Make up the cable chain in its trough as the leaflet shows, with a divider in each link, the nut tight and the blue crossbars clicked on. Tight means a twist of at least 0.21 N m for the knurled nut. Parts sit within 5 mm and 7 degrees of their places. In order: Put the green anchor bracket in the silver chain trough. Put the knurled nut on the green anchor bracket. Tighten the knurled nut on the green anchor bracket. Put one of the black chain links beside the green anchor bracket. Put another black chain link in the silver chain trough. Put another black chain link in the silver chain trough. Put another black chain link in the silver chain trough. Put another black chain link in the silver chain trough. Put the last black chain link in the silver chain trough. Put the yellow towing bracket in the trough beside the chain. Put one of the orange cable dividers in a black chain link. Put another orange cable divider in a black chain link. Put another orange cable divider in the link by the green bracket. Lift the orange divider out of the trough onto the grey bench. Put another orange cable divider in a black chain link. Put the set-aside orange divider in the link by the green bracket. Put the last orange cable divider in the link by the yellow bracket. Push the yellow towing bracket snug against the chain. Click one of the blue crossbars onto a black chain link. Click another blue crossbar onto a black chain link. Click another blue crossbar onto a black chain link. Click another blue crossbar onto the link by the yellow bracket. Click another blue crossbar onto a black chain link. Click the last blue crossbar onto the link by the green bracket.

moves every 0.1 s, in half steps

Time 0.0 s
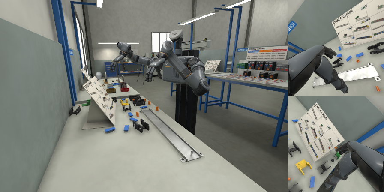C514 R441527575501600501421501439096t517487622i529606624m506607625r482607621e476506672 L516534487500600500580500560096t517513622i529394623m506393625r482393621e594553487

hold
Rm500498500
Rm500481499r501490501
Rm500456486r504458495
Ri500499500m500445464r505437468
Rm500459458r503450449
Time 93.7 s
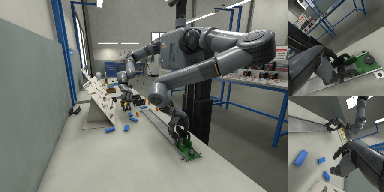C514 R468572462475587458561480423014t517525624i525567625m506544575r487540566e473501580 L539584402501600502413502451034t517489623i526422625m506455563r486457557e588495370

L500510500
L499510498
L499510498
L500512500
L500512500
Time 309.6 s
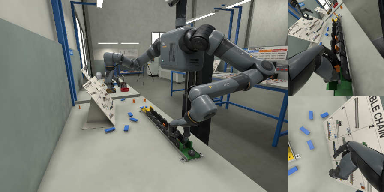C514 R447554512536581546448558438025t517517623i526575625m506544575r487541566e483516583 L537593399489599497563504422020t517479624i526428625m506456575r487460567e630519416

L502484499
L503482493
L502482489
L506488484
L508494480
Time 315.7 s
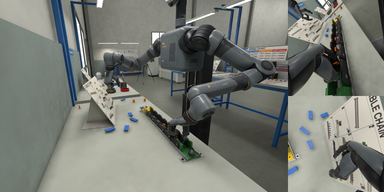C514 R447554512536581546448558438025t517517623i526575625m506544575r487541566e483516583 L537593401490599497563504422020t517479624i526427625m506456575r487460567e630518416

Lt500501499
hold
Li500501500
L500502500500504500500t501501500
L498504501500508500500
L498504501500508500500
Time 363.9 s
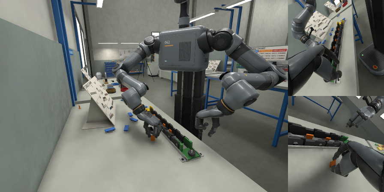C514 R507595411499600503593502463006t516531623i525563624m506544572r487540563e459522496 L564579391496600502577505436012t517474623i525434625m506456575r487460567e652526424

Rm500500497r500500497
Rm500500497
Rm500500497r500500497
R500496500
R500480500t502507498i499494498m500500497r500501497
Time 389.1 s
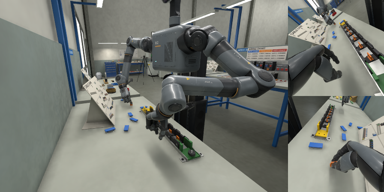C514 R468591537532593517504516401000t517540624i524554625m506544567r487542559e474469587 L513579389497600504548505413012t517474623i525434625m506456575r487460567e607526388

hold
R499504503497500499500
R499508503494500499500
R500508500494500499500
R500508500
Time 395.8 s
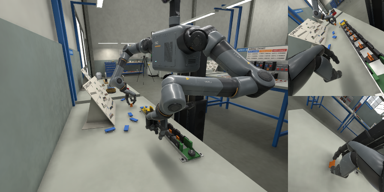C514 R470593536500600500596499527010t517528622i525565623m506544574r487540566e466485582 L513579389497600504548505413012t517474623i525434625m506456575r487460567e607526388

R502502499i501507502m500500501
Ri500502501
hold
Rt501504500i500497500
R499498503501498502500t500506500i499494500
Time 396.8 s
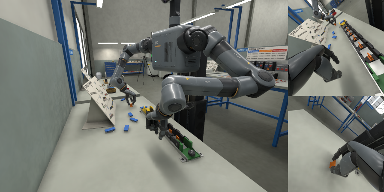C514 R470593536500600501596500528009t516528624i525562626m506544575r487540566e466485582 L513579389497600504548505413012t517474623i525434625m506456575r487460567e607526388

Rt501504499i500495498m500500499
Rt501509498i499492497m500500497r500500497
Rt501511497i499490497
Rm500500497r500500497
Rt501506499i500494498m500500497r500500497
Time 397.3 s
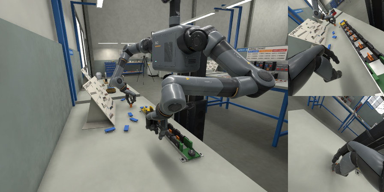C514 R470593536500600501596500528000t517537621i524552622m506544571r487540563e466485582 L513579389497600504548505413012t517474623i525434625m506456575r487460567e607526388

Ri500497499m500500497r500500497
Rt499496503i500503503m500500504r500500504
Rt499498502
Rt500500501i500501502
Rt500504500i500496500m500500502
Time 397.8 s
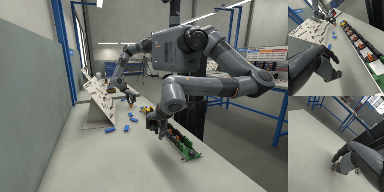C514 R470593536500600501596500528000t517536623i524555625m506544574r487540566e466485582 L513579389497600504548505413012t517474623i525434625m506456575r487460567e607526388

Rt500504500
Rt500496500i501506500
R500498500t500489500i501514500
Rt500484500i502518500
R500498500t500483500i502517500
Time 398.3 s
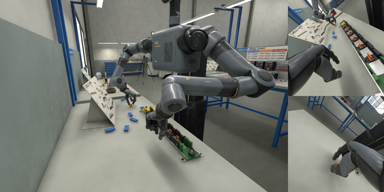C514 R470593536500600501596500528013t517526624i525567625m506544575r487541567e466485582 L513579389497600504548505413012t517474623i525434625m506456575r487460567e607526388

R500492500t500489500
R500476500
R500460500
R501454502
R501462502
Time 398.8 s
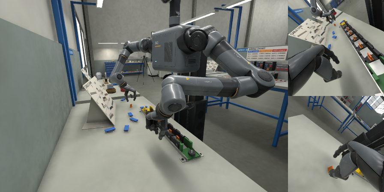C514 R471585536500600501596500528025t517518623i526575625m506544575r487541567e467479583 L513579389497600504548505413012t517474623i525434625m506456575r487460567e607526388

R498480501
hold
hold
R500500500
R500496500
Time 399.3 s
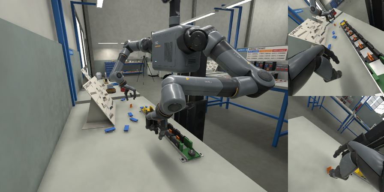C514 R470582536500600501596500528025t517518623i526575625m506544575r487541567e468477583 L513579389497600504548505413012t517474623i525434625m506456575r487460567e607526388

R500488500
R500484500
R502490499
hold
hold
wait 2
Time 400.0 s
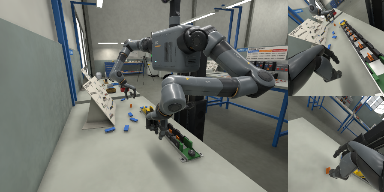C514 R470580536500600501596500528025t517518623i526575625m506544575r487541567e468475583 L513579389497600504548505413012t517474623i525434625m506456575r487460567e607526388

R501502497500498500500
R503502493499496498500e502514503
R503504491499494498500e507528507
R504506488499494498500e506536505
R501506487499494498500e510538508 Le498500501
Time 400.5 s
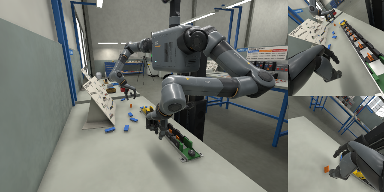C514 R471581534501600500595499532025t517518623i526575625m506544575r487541567e469480584 L513579389497600504548505413012t517474623i525434625m506456575r487460567e607527388

R500506490e518542512
R499504496498500501500e528540517
R497502499498504501500e532534519
R496500505501506502500e533534516
R497500509502506503500e528524513
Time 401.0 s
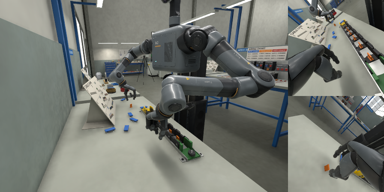C514 R471582533501600499595500531025t517518623i526575625m506544575r487541567e476491588 L513579389497600504548505413012t517474623i525434625m506456575r487460567e607527388

R496500512e524516510
R497498507501502502500e517512508
R499500503e509508503
R498500501500502500500
hold
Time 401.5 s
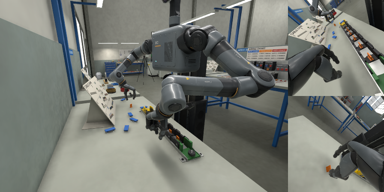C514 R470582535500600500596500529025t517518623i526575625m506544575r487541567e481493590 L513579389497600504548505413012t517474623i525434625m506456575r487460567e607526388

hold
R502500499502496499500t500501500
R503504493502480499500
R502510489502466499500t501505500i500496500m500500499r500500499
R502520489502466499500t500502500i500498500m500500499r500499500
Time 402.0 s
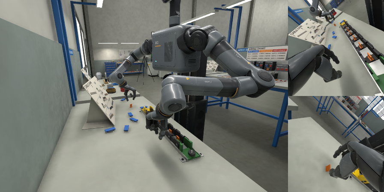C514 R470583533501600501589499545022t517520623i526573625m506544575r487541566e479497588 L513579389497600504548505413012t517474623i525434625m506456575r487460567e607526388

R500532490502474499500t500502500
R501540494500484500500t500506499i500495499m500500499r500500499
R501540497500492500500t500501500i500498500m500500501r500501500
R502530499t500504499i499495499m500500499r500501499
R500516500t500498501i500502501m500500501r500500501
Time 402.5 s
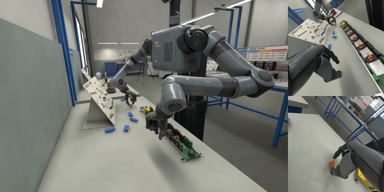C514 R471593532502600501584498555015t517524623i525568624m506544574r487541566e477505584 L513579389497600504548505413012t517474623i525434625m506456575r487460567e607526388

R500506500
R500502500
Rt500499500
hold
R500500500500498500500t500504500i500496500
R501498502499488503500t500506500i500494500
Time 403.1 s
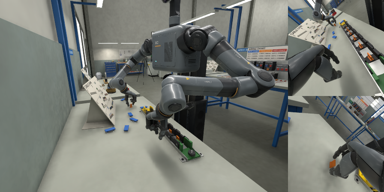C514 R470593532501600501583499556017t517524624i526569625m506544575r487540567e477506584 L513579389497600504548505413012t517474623i525434625m506456575r487460567e607526388

R503498501499480503500i500493500
R502498499500484500500t500505500i500493500
Rt500504500i500493500
R500500500t500505500i500493500
Rt500503499i499496498
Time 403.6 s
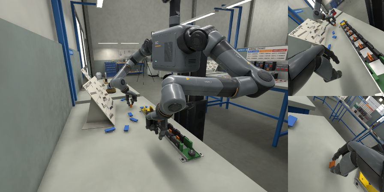C514 R471593532501600501577499563008t516528624i525562626m506544575r487540567e476505584 L513579389497600504548505413012t517474623i525434625m506456575r487460567e607526388

Rt501507498i500493497m500500498r500500498
Rt501512496i499489495m500500497r500500497
Rt502511497i499490497m500500497
Rt502511497i499489497m500500497r500500497
Rm500500497r500500497
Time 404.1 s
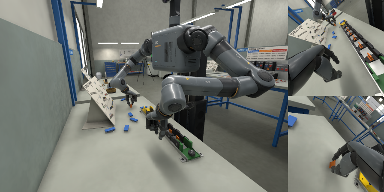C514 R471593532501600501577499563007t516530623i525561625m506544571r487540563e476505584 L513579389497600504548505413012t517474623i525434625m506456575r487460567e607526388

Rm500500497r500500497
hold
Ri499489496m500500497r500500497
hold
R500494500t503510498i499490496m500500497r500501497
R500466500t503508498i499492497m500500497
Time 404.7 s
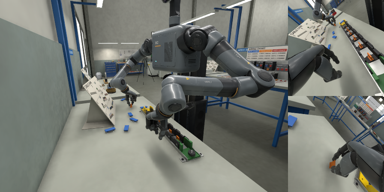C514 R471593532500600501577499563007t516529623i525561625m506544566r487541558e476505584 L513579389497600504548505413012t517474623i525434625m506456575r487460567e607526388

R499438503t503507499i499493498m500501498r500501499
R501424502t502506499r500501500
R501428502500500500500t502506499i499494498m500500501r500501501
R501456502
R500486500t502505499m500500502r500500502
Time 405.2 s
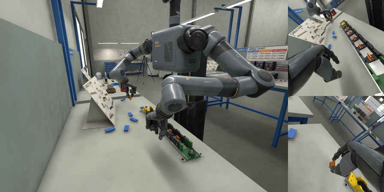C514 R471576533500600501577500563008t517529624i525561625m506544565r487542558e475493587 L513579389497600504548505413012t517474623i525434625m506456575r487460567e607526388

Ri500495499m500500502
hold
Rt501505499m500500502r500499501
R501500497
R503502493
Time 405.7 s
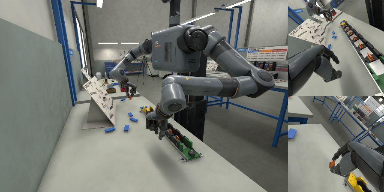C514 R471576532500600501577499563008t517528624i525562625m506544568r487541560e475493587 L513579389497600504548505413012t517474623i525434625m506456575r487460567e607526388

R501502487r500500501
R501504480503502501500
R504506473
R507506464503502501500e482534476
R507506454e473536467
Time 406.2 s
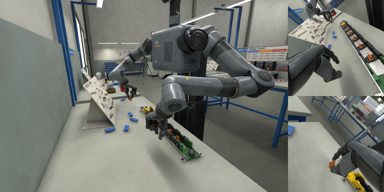C514 R472577526500600503578498562008t517528624i525562625m506545568r487541561e472500583 L513579389497600504548505413012t517474623i525434625m506456575r487460567e607527388

R507504447504500499500e470542460
R510504440504500499500e466544450
R512504432506498501500e461544439
R516500424506496501500e458542427
R519496414506494501500e453536413
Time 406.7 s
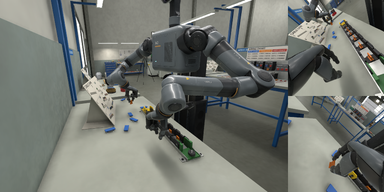C514 R475578509500600508577495563008t517528624i525562625m506545568r487541561e462512568 L513579389497600504548504413012t517474623i525434625m506456575r487460567e607527388

R523492409507492500500e450528401
R528488409507490500500e450518391
R532484408507486500500e454508382
R536480408507482500500e458494371
R540476413507478500500e467480365
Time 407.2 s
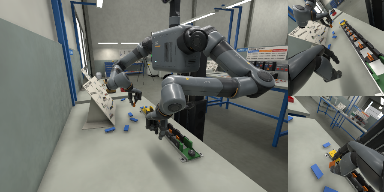C514 R482575484498599516569490571008t517528624i525562625m506545568r487541561e449516536 L513579389497600504548504413012t517474623i525434625m506456575r487460567e607527388

R543476418508476502500e476468362
R546476425509474503500e486458362
R544476436509472503500e498446366
R539480447509470503500e509438378
R532484459508470504500e519434388
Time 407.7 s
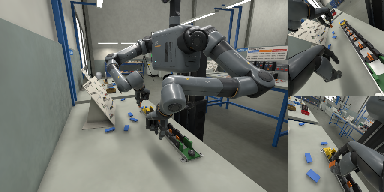C514 R493568464490597524549484586008t517528624i525562625m506545568r487541561e447503498 L513579389497600504548505413012t517474623i525434625m506456575r487460567e607527388

R522490468508472504500e524432404
R510492476508474504500e529428415
R496494483508476504500e529428432
R485496488508480504500e529436447
R474496491506484505500e527440458
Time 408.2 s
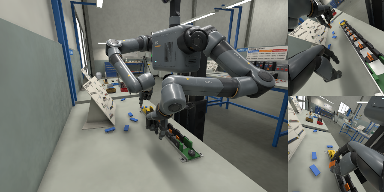C514 R494566458479594528529479593008t517528624i525562625m506545568r487541561e455484476 L513579389497600504548505413012t517474623i525434625m506456575r487460567e607527388

R466494492505486504500t500505499e524444467
R463492491505490504500e519454478
R466490492503492505500e519462482
R470490491502494503500e516466484 Le500498500
R477490494503496501500e514472488
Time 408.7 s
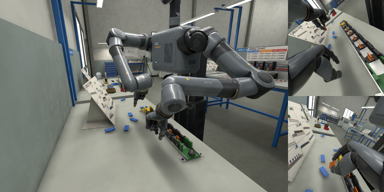C514 R484564455472592529521476595008t516529624i525562625m506545568r487541561e460472470 L513579389497600504548505413012t517474623i525434625m506456575r487460567e607527388

R485494496501496502500
R493500500
R497498499
hold
hold
hold
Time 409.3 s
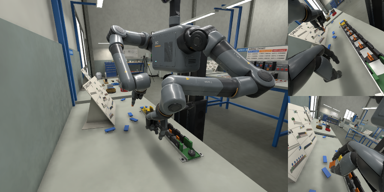C514 R482563455471591529519476595008t516529624i525562625m506545568r487541561e461470469 L513579389497600504548505413012t517474623i525434625m506456575r487460567e607526388

R504506507500498500500
R520518525498494501500
R541534550492488503500e495522503
R565548574489484505500e497540502
R584552595486480505500e503550498
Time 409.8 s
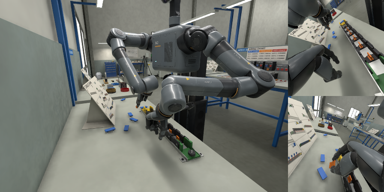C514 R491570465467592522512480597008t516529624i525562625m506545568r487541561e461475469 L513579389497600504548505413012t517474623i525434625m506456575r487460567e607527388

R594544603485478503500e515556490
R590532594487482502500e523552484
R570516571490488500500e523542487
R537504537494494499500e513522494
R512502514
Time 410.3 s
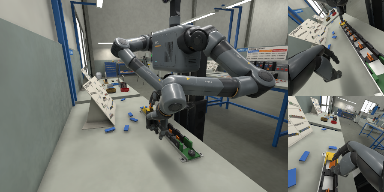C514 R511578485462592507497491600008t516529624i525562625m506545568r487541561e466486466 L513579389497600504548505413012t517474623i525434625m506456575r487460567e607526388

hold
hold
hold
R498508501502504499500
R496518505502506499500
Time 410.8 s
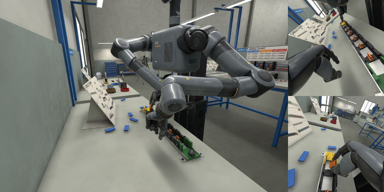C514 R511578486463592508498491600008t516529624i525562625m506545568r487541561e466487466 L513579389497600504548505413012t517474623i525434625m506456575r487460567e607527388

R496526505e493528512
R497530502e492542517
R499532498e493550522
R502530499e495546521
R500520500e499528513
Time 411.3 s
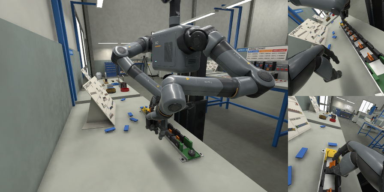C514 R510586487463593509500490599008t516529624i525562625m506545568r487541561e464498471 L513579389497600504548505413012t517474623i525434625m506456575r487460567e607527388

hold
hold
hold
hold
R501500504499500503500
R501502509499500506500e501514504
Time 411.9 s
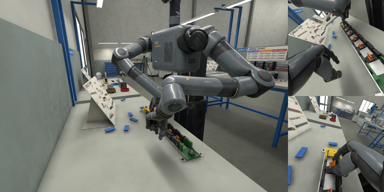C514 R510588487462592509500490599008t516529624i525562625m506545568r487541561e464499471 L513579389497600504548505413012t517474623i525434625m506456575r487460567e607526388

R500506507e498520511
R499508503t502505499e498518511
R498508501e500516510
R501506502
R500504500
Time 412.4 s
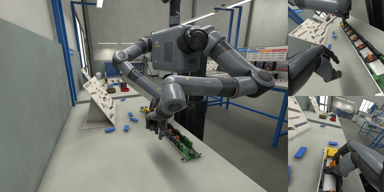C514 R510590488461592509500490599008t517528624i525562625m506545568r487541561e463503474 L513579389497600504548505413012t517474623i525434625m506456575r487460567e607526388

R500504500
R500504500
R500504500
R500504500
R500504500
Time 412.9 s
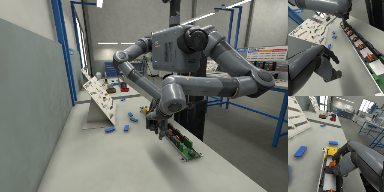C514 R510591488461592509500490599008t517529624i525562625m506545568r487541561e464504474 L513579389497600504548505413012t517474623i525434625m506456575r487460567e607526388

R500500500
hold
R498500501
hold
hold
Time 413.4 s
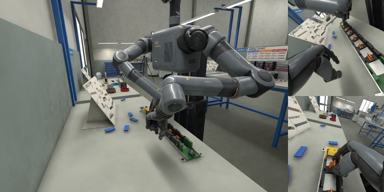C514 R510591488461592509500490600008t517529624i525562625m506545568r487541561e464504474 L513579389497600504548505413012t517474623i525434625m506456575r487460567e607527388

hold
R500500500503498501500
R502500499509494499500
R505500497511490498500
R508500497506494498500e509512499
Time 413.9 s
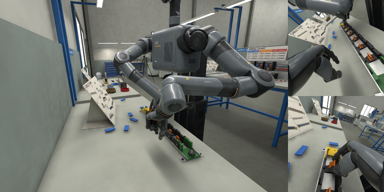C514 R510590488461591512495485599008t517529624i525562625m506545568r487541561e466504473 L513579389497600504548505413012t517474623i525434625m506456575r487460567e607527388

R505500497504500495500e494518516
R498500494506504484500e475514531
R490498492508506473500
R487498492511508466500
R489500491512508465500
